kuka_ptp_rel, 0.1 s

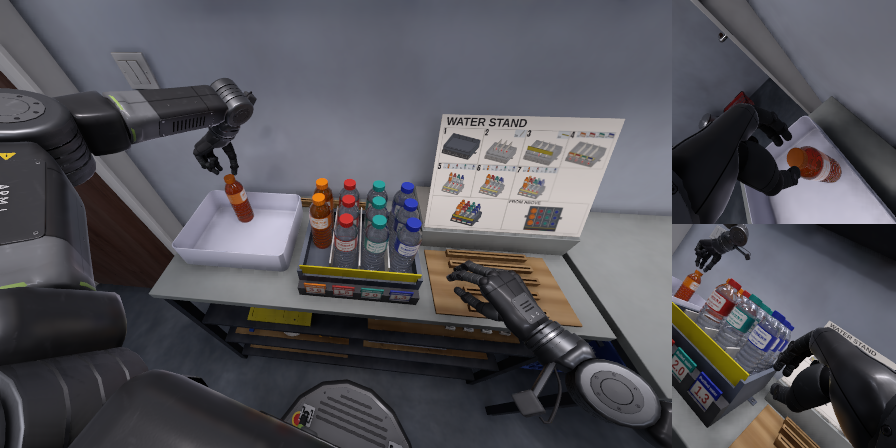R joints 56 76 -90 135 -56 -23 118, 386 -132 151, 52 48 -71, 52 48 71, 16, tips 15 31 124, 24 62 126, 6 62 126, -10 40 66, -21 39 60. L joints 116 53 -124 74 73 -94 113, 524 515 206, 0 0 -100, 9 -100 0, 36, tips 15 -21 124, 24 -72 125, 6 -73 125, -10 -41 66, -21 -39 59. Torso joints 278. Base. Head 19 45. Camera 94 26 587, 63 23 -74, 32 -95 -2

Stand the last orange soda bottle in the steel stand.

R: GRIP(15.7)
L: PTP_REL {A1 -0.88, A2 0.11, A3 -0.02, A4 0.18, A5 -0.26, A6 0.68, A7 0.61}
L: GRIP(35.9)
